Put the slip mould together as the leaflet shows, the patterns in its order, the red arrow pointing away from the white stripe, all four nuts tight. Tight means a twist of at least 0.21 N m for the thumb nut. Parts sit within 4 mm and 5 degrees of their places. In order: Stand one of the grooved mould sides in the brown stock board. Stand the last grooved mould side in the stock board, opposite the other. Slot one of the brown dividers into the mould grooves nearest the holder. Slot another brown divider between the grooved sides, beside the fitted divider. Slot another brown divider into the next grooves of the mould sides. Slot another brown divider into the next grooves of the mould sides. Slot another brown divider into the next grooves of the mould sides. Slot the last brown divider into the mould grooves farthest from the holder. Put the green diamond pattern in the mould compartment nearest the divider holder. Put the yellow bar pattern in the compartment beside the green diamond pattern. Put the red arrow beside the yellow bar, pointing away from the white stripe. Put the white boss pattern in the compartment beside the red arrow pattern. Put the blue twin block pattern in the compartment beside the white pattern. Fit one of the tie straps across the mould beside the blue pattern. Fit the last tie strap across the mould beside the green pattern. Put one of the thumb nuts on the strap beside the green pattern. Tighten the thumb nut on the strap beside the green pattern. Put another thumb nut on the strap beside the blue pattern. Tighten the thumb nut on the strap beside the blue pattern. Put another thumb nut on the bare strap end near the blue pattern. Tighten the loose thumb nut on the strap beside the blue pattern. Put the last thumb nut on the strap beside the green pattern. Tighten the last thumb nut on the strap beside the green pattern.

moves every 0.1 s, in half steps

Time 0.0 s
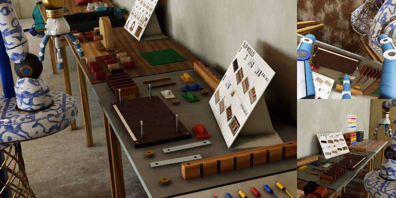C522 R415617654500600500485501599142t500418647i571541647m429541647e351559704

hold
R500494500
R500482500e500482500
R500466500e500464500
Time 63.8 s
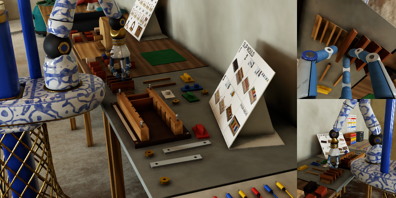C522 R458675766500600500472500596026t500468647i513508647m486507647e427544734

R498536500
R500538498
R500530498
R500520498
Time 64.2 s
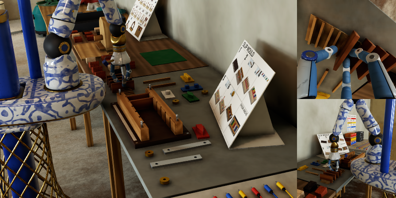C522 R458683766500600500472500596026t500468647i513508647m486507647e432547739

hold
R500502498
hold
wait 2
Rt500504502
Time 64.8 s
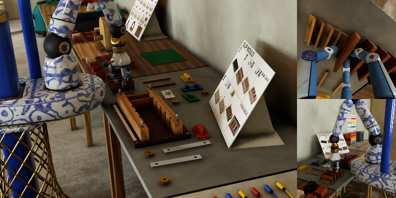C522 R458683765500600500472500596026t500468647i513508647m486507647e433548739

Rt500507500
Rt500509499
Rt500510498
Rt500509498
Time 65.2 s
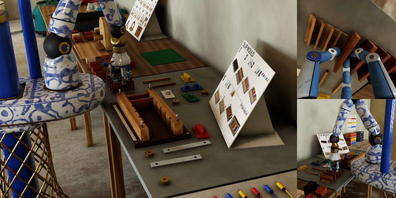C522 R458683765500600500472500596019t500478647i513508647m486507647e433548739

Rt500509498
Rt500509498
Rt500508498
Rt500508498i501499500m500499499
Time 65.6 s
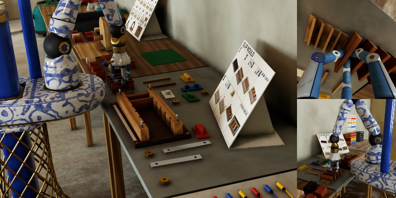C522 R458683765500600500472500596015t500486645i513509647m486509647e433548739

Rt500508499i501497500
Rt500508498i502495499m501496498
Rt500509497i502493499m501494498
R500496500i501493498m502492498
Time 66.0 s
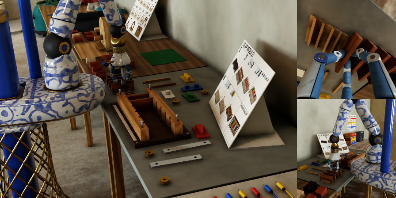C522 R458683765500600500472500596014t500488646i514510647m486510647e433548739

R500474500i500492498m503491498
R500448500
R501416494
R505396485
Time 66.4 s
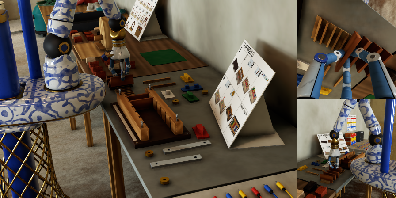C522 R458673765500600500473500596014t500487647i514508647m487509647e426543732

R515394458
R526406427
R534430402
R539450387
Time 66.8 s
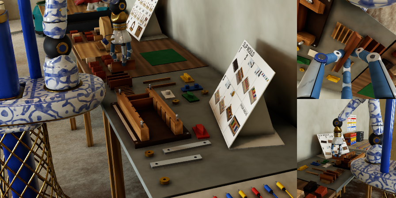C522 R463653751500600501472499596014t500487647i514508647m487509647e411537718

R542460381
R542462379
R542462379
R542462379
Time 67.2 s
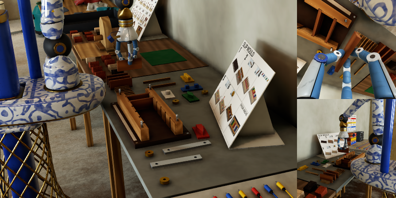C522 R471645726500600501472499596014t500487647i514508647m487509647e406536712

R543462377
R543464377
R543472377
R542490381
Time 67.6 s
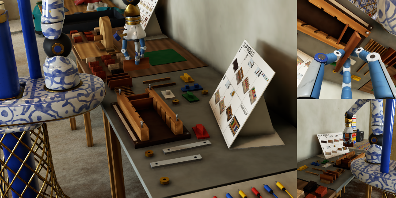C522 R480638701500600501472499596014t500487647i514508647m487509647e409537710

R532538406
R520586439
R511610469
R504608488
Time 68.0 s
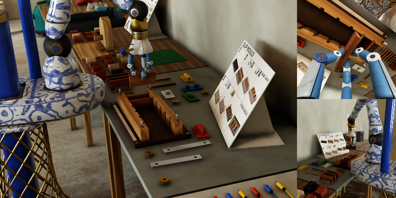C522 R485652687499600500472499596014t500487647i514508647m487509647e425540710

R499584496
R498558500e541516507
R498530500
hold
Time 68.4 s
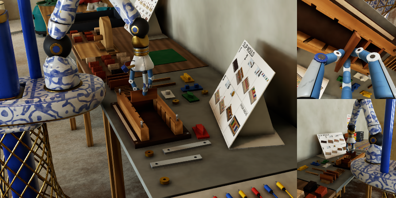C522 R485665687500600500472500596014t500487647i514508647m487509647e434543710

hold
hold
R500512500496504497500
R500524502495506495500
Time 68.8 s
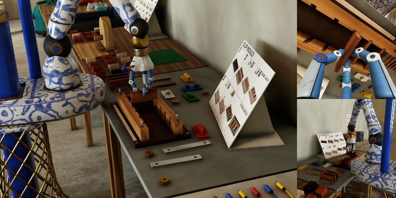C522 R485666686501600499473501596014t500487647i514508647m487508647e435543711

R500526502
R500522500
R500514500500500498500
R500504500
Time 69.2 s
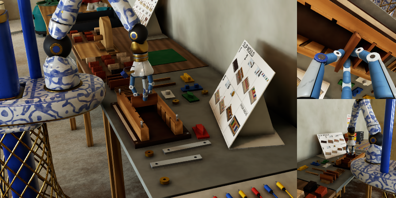C522 R485671687502600497475503597014t500487647i514508647m487508647e438545711

hold
hold
R500514500
R500530500
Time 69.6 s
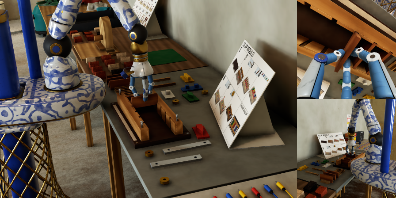C522 R485672687503600498475503597014t500487647i514508647m487508647e438545710

R500536500
R500534500
R498528500
R500520500
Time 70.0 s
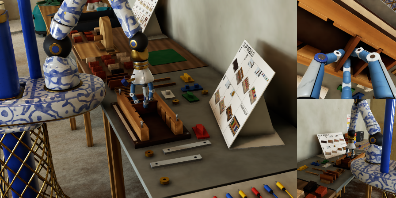C522 R485678686503600498475503597014t500487647i514508647m487508647e444548709

R500510500
hold
hold
Rt500496499i499500500m499499500
Ri498500500m498498499
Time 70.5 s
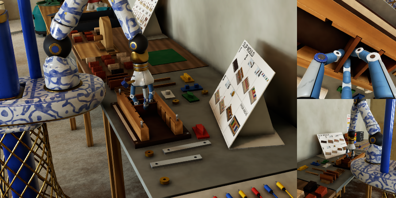C522 R485680687503600498475503597015t500486647i514508647m487509647e445549709

Rt500496499i497499500
Rt500495499i497499500m498497499
Rt500495499i497498500m498496500
Rt500494500i499498500
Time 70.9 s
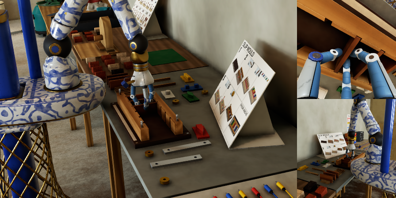C522 R485680687503600498475503597018t500480646i512508647m486508646e445549709

Rt500492501i501498499m499495501
Rt500491501i503498499m501495500
Rt500491501i505499500m502495500
Ri505499499m503496499
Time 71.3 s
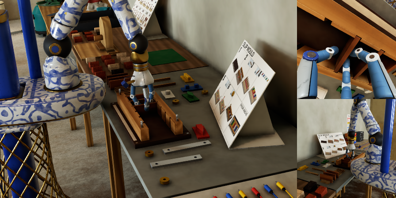C522 R485680687503600498475503597025t500470647i514507647m486507647e445549709

hold
hold
R500476500
R497450506
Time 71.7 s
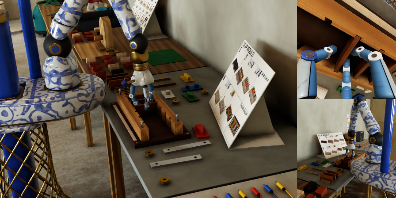C522 R485679687503600498475503597028t500467647i517507646m487507647e444548709

R489432533
R477434565502500502500i496501501m499502500
R468460596t500501500
R461490615502498502500
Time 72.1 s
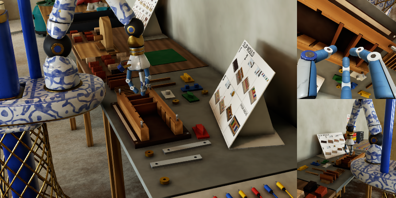C522 R482667696503600498475503597027t500467647i516507646m488505647e429541714

R457506623
R457508625502498502500
R457508625
R457508625502498502500
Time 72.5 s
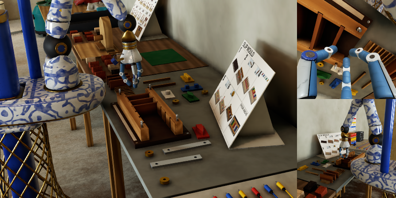C522 R472668725502600498474503596026t500468647i514508647m487507647e423540720

R457510625
R457510625504498503500e494506548
R457510625
R457510623
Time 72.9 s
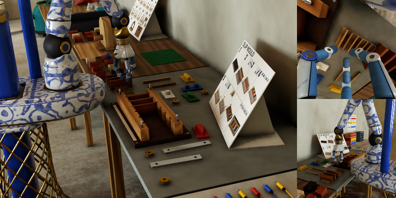C522 R465670748502600498473502596026t500468647i514508647m487507647e421541730

R461508615504500503500
R465508604
R473510577502498502500
R484512548
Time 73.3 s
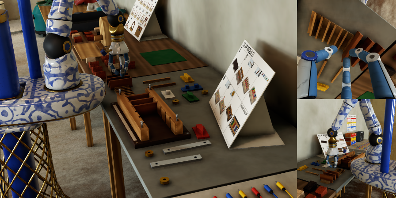C522 R456672772500600499472501596026t500468647i514508647m487507647e421544740

R492508521
R497504506
hold
R500500500502500500500
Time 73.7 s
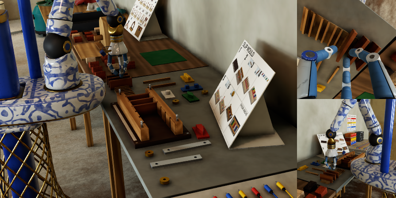C522 R455673775500600499472501596026t500468647i514508647m487507647e422544742

hold
hold
R500514502
R499528504
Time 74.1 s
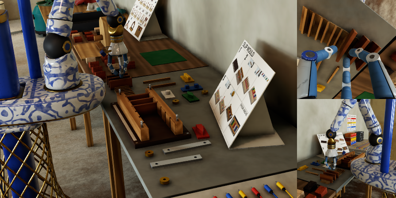C522 R455674775500600500472500596026t500468647i514508647m487507647e423545742

R500536502
R500538500
R500530498
R501520496
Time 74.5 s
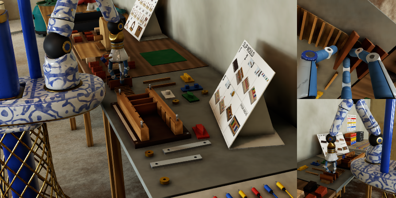C522 R455681775500600500472500596026t500468647i514508647m487507647e427548747

hold
hold
hold
R500500500t500504502
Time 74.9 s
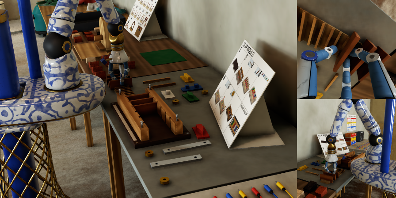C522 R455683775500600500472500596026t500468647i514508647m487507647e427549748

Rt500508500
Rt500509499
Rt500510498
Rt500510498
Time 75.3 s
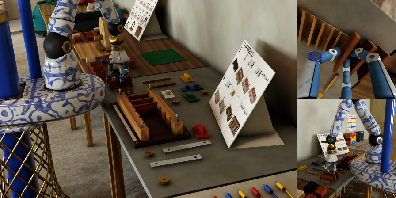C522 R455683775500600500472500596018t500479646i514508647m487507647e427549748

Rt500509498
Rt500509498
Rt500509498
Rt500508498i500499500m499499499
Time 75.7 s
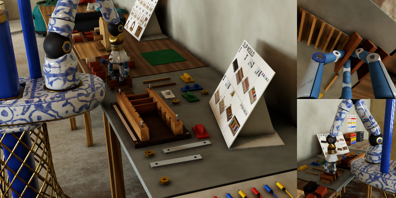C522 R455683775500600500472500596015t500487646i513510647m487509647e427549748

Rt500509497i500497499
Rt500509497i500495499m499496499
Ri499493498m500494498
R500496500i499491498m501492498
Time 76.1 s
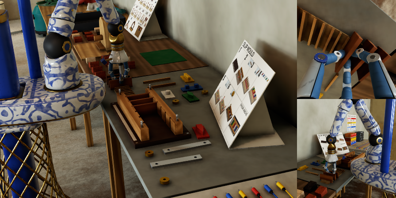C522 R455683775500600500472500596014t500488646i514510647m486510647e427549748

R500474500
R500448500
R500416500
R500392498
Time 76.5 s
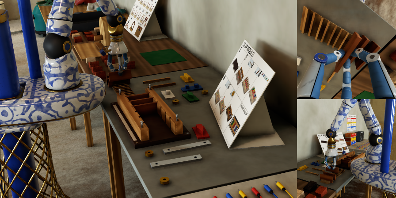C522 R455670775500600500472500596014t500487647i514508647m486509646e422544741

R504378490
R508380475
R522410441
R532446404
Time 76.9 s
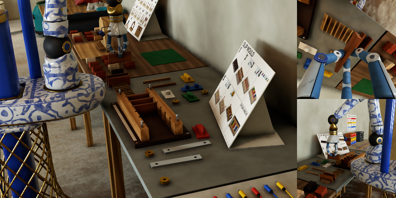C522 R458648766501600501472500596014t500487647i514508647m486509646e411537723

R540480383
R541500375
R541510375498500502500
R541512373
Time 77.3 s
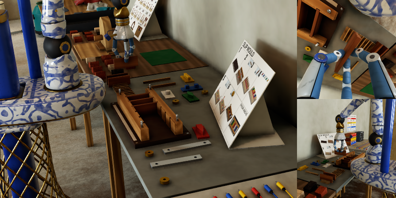C522 R467648740499600501472499596014t500487647i514508647m486509646e407536714

R543512373
R541512373
R541510373
R542510371
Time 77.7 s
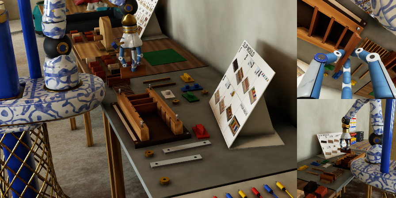C522 R475650714499600501472499596014t500487647i514508647m486509646e411537713

R544512371
R544512371e564514515
R542512371e575520512
R541514375
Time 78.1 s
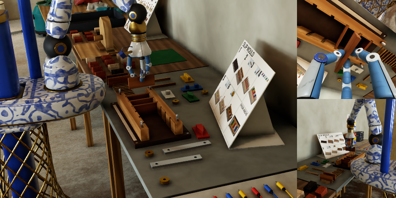C522 R484652688499600501472499596014t500487647i514508647m486509646e424540715

R534534390
R526556415
R516558450
R506548479
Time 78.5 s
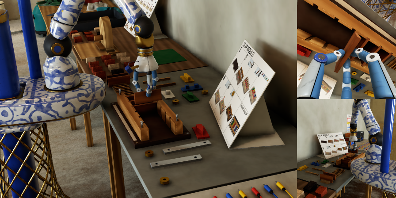C522 R489663673499600500472500596014t500487647i514508647m486509646e441546712

R499528494
hold
hold
hold
